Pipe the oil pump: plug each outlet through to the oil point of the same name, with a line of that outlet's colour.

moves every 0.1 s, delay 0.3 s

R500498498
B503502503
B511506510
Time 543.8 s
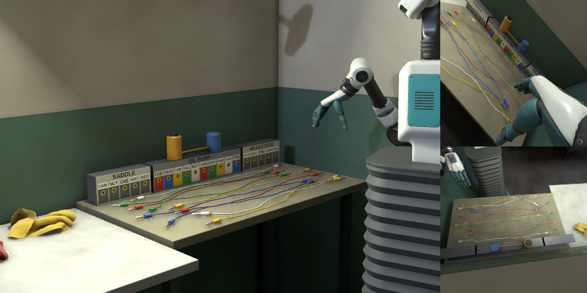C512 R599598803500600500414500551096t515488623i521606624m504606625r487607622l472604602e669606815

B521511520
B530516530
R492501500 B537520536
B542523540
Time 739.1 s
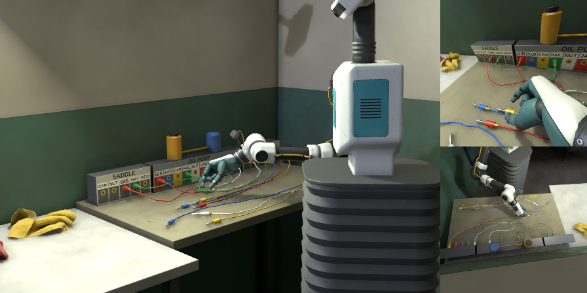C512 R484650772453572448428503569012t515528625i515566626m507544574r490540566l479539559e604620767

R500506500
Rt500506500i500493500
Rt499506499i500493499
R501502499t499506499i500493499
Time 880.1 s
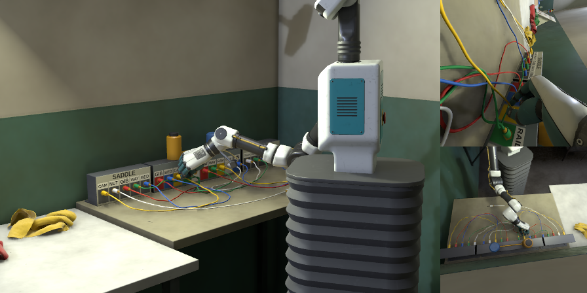C512 R464648813454573550426500432000t515537624i516557625m506543575r490540566l478539560e569620766

R496498505t501511497i501492497m500500497r500500497l501500497
R495498506t500507498i501494498
R494498508m500500497r500500497
Rm500500497r500501497l500500498
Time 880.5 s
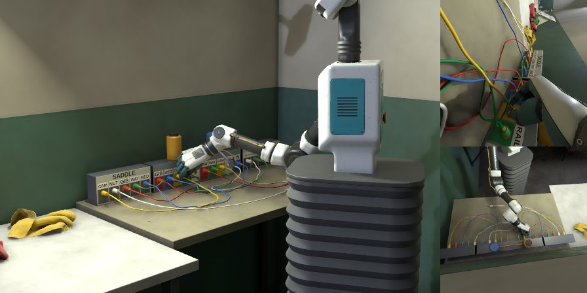C512 R463648815454574550427500432000t516538624i516557625m506544573r490540565l479539559e567618767

Rm500500497
Rm500500497l500501498
Rm500500499
R495499506
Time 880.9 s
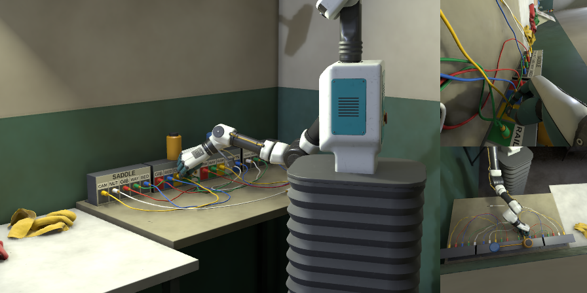C512 R462647815454574549427500432000t518538624i517557625m507544569r490541561l479540555e566618767

R498499501
R501499496l500499501
R502499495
Rt500505499i500496499
Rt501502500i500498500l500501500
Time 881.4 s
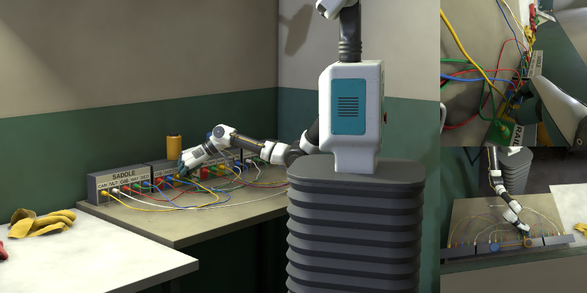C512 R463648815454573550426500432000t516538624i517557625m507544568r490541561l479540555e567619766

Rt501499500i500501500l500501499
Rt501497500i500503500
Rt501495500i500505500
Rt500491499i499507500m500500502r500500502l500500501
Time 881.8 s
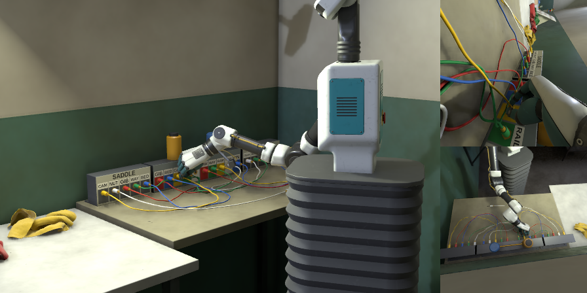C512 R463647814454573550426500432000t516537625i516558625m507544568r490541561l478540555e568619766

Rt499493500
Rm500500502r500501503l500500502
Ri499502500m500500502r500500502
R502499497m500500502r500500502l500500502
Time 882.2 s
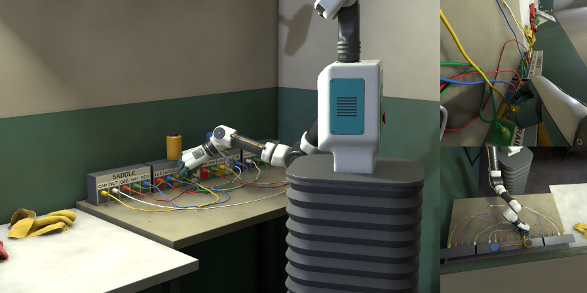C512 R463648814454573550426500432007t516531624i516563625m507544570r490541561l478541555e568619766

R506500493m500500502r500500502
R509500490m500500502r500500502
R510500490
R507500492r500499501l501499501
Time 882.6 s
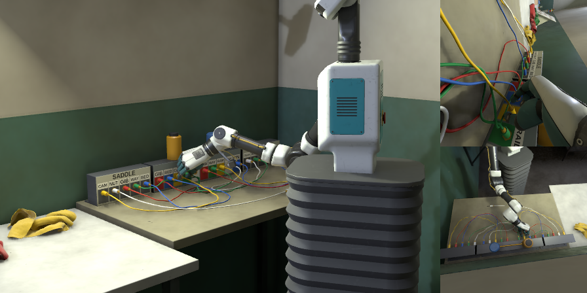C512 R464648813454573550426500432011t515528625i515566625m507544572r490541564l478540558e569620765

Rl501499502
hold
Rt499503500i500496500
R501498498t500509498i501492498r500500499l500500499
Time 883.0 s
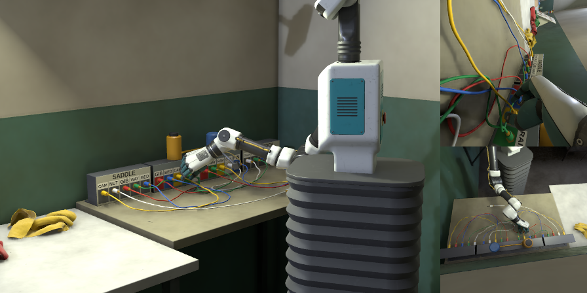C512 R467649810454573550426500432011t515528625i515566625m507544573r490540566l478540558e573622764

Rt500503500i500497500r499500500l500499500
Rt501510497i501491497r500500499l500500499
Rt500497501i500503501r500500501l500500501
Rt501507498i501494498m500500499r500500499l501500499
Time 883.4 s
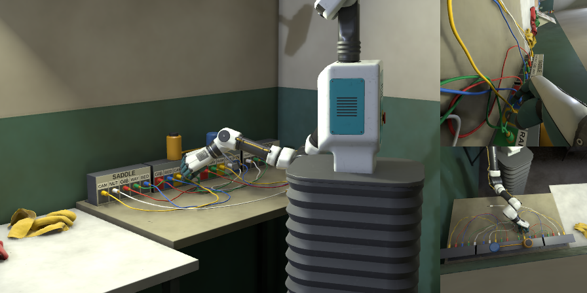C512 R467649810454573550426500432004t515533624i516561624m507544574r490540566l479540559e573622764

R501498498t499499502i499502502m500500501r500500501l501500501
Rt500502501i500500501
R500498499t499500501i499501501
R500498500t500504499i500497499r500500499
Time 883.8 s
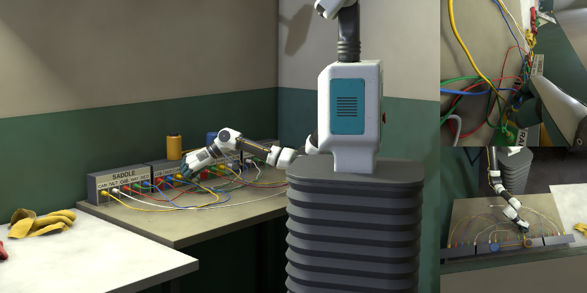C512 R467649810454573550426500432000t516537623i516557624m507544573r490540566l479539559e573622764

R499498500t501515495i502486495m500500497r500500497l500500498
R499498501t500503499i500498499m499500500r500500499l500500499
R499497501t501511496i502491497m500500498r500501498l500500498
R499495503t502519492i503483493m500500497r500500497l500500497
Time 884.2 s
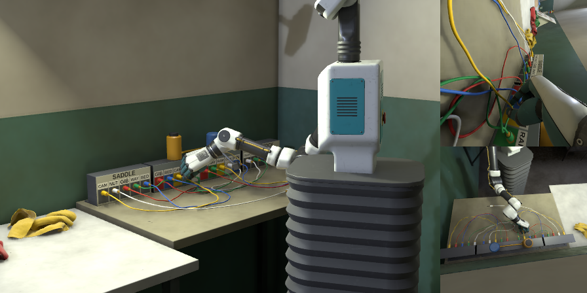C512 R467649810454573550426500432000t515538624i516557625m507544574r490540566l479539560e573622764

R498494506t502522490i504480491
R496494508m500500497r500500497
R495495509t501520491i503482491m500500497r500500497l501501498
R493496510t500517492i503483492m500500497l501501498
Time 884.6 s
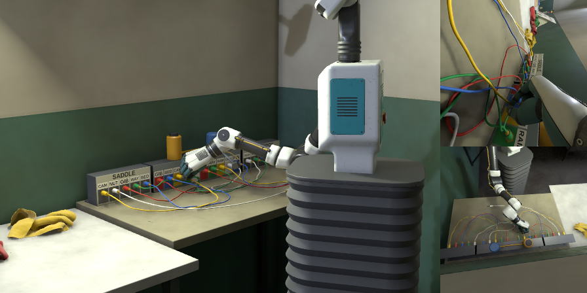C512 R466648811454573550426500432000t517542623i517554624m507544571r490540562l479539556e572621765

R492498511t500516493m500500497r500500497l501501498
R491500510m500500497r500501497l500500498
R491501510t497516493i496481491m500500497l500500498
R491500510t497514494m500500497
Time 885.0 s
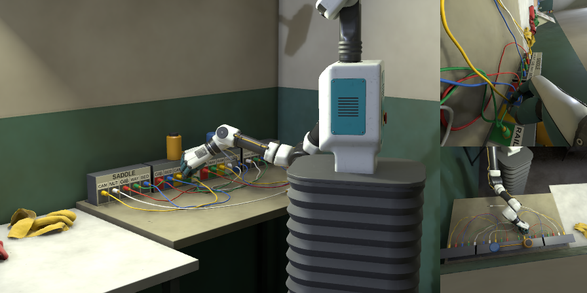C512 R465646814454573550427500432000t521546621i524554624m507544567r490540560l479540554e569619767

R489500512m500501498r500501499l500501499
R488499513m500501498l500501499
Rt499512495i498481491r499501499
Rr499501499l500501499
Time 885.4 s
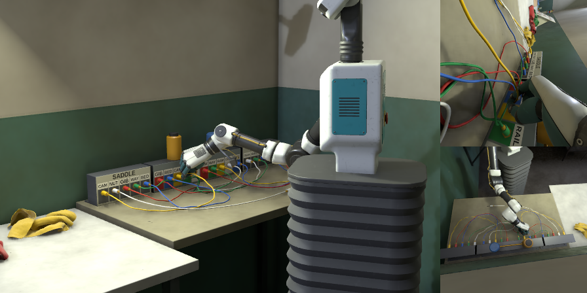C512 R464647814454574549427500432000t519548620i521555625m507544564r490541557l479540552e568618767

Ri497482491
Ri494484492r500501499
R493501507t495510496m500500501r500501500
R499501499t492499501i489493497m500499505r500499502l501498502
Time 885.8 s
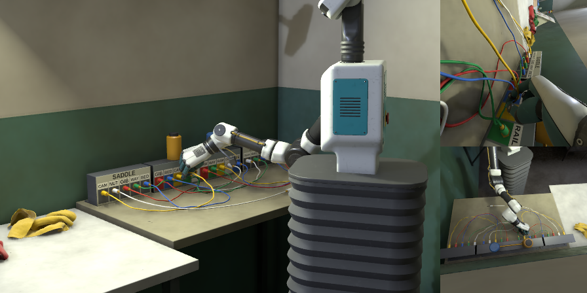C512 R464646815454574549427500432000t523548620i528554624m507545563r490542556l478542551e566617768

R500497498t495484504i493503500m500501507r500498507l501498506
R498496499t497479505i495509501m500499510r500497507
Rt498476505i497511501r500499507l500499504
Rt498479503i497512501r500500504
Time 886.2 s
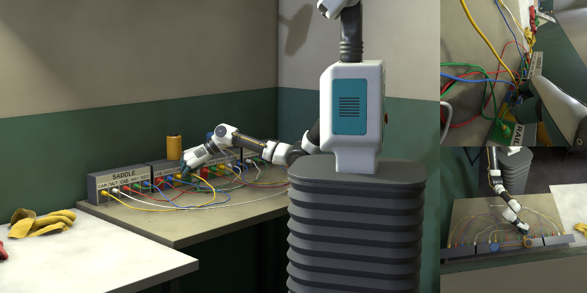C512 R465647814454574549427500432000t517549620i520557625m507544565r490542557l478541552e568618767

R501498499t499494501i498504500r500500502l500500502
Rt500501500i499500500r500500502
Ri500498500r500500501
R502498499i500498500l500500501
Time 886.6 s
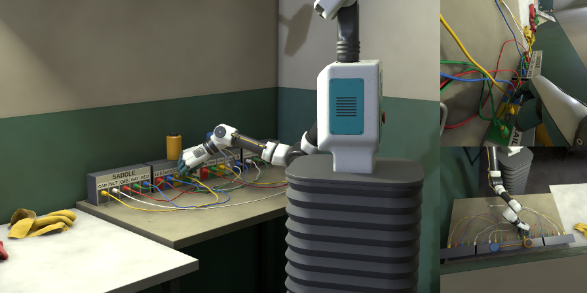C512 R464647814454573550426500432017t514524625i515568625m507544574r490540565l478540557e569619767

R502498499
hold
Rl501499501
hold
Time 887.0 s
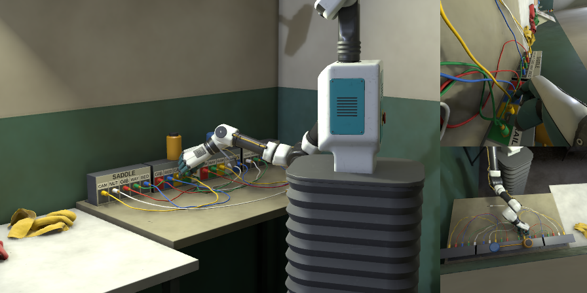C512 R464646814454573550426500432012t515527624i515566625m507544574r490540566l478540559e570619767

R502497498
R506490495500502500500
R511482491500505500500
R521476487500510500500
R530473485500515500500
R536476486500518500500
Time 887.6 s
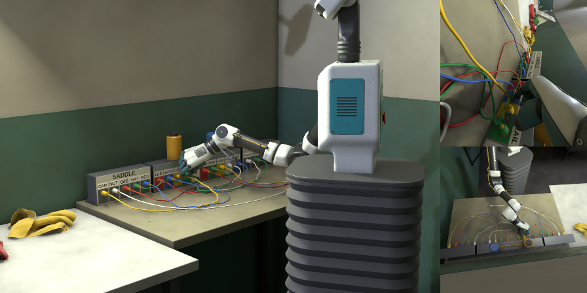C512 R465645814454573551426500433012t515527624i515566625m507544574r490540566l479539560e571620766

R538481488500518500500
R539486490500518500500
R538489492500518500500
R539492492500519499500
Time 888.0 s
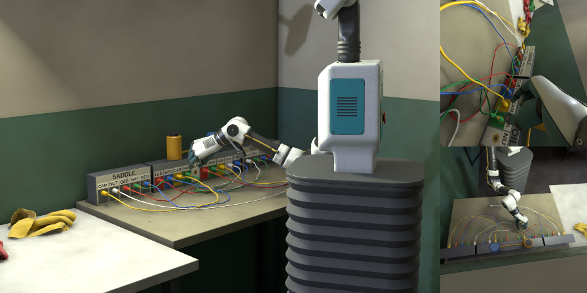C512 R479634808467573560412500452012t515527624i515566625m507544574r490540566l479539560e583627761

R540493493500519499500
R540495494501518499500
R540497494501518499500
R541499495500519500500
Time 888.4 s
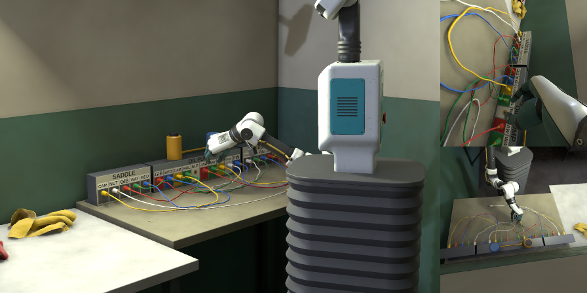C512 R497630805484573566403499477012t515527624i515566625m507544574r490540566l479539560e593630755

R541500495500519500500
R540502496500518499500
R540503496500518499500
R540504496500519499500
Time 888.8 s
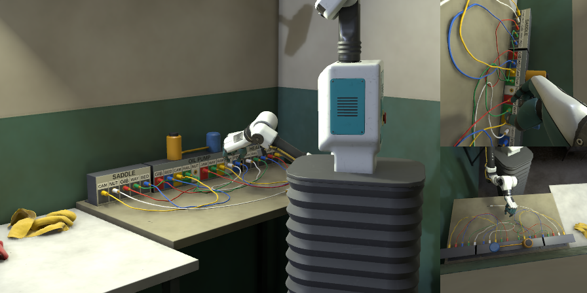C512 R515630803502573568400499503012t515527624i515566625m507544574r490540566l479539560e603633748

R541505497500519499500
R540507497500518499500
R540508497500518499500
R540510498500519499500
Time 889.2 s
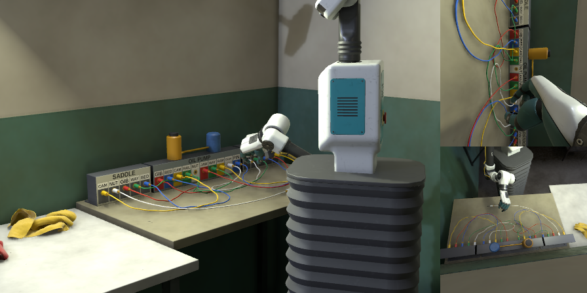C512 R533631801520574565405499530012t515527624i515566625m507544574r490540566l479539560e612633743

R540512498500519499500
R539515497500518499500
R537517497500517499500
R531518498501515500500
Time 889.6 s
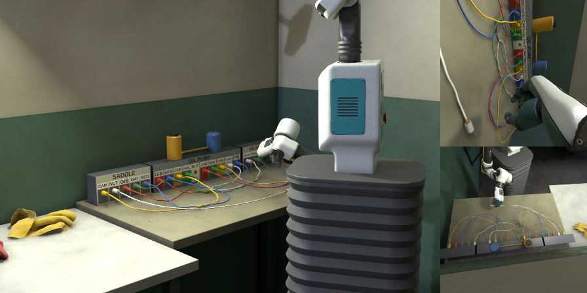C512 R551635801537574557416500554012t515527624i515566625m507544574r490540566l479539560e624630741

R523516498501512500500
R512510498500507499500
R503503499
hold
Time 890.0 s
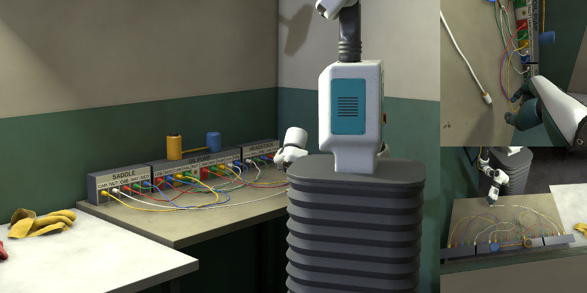C512 R565642800548573548430499571012t515527624i515566625m507544574r490540566l479539560e633627740

hold
hold
hold
R498498499
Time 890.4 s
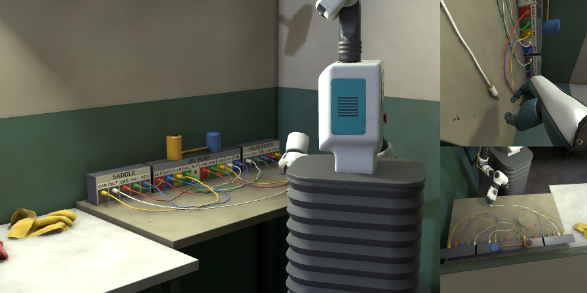C512 R569645799551573545434500575012t515527624i515566625m507544574r490540566l479539560e635626740

R496499500
R495500500
hold
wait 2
R493502498
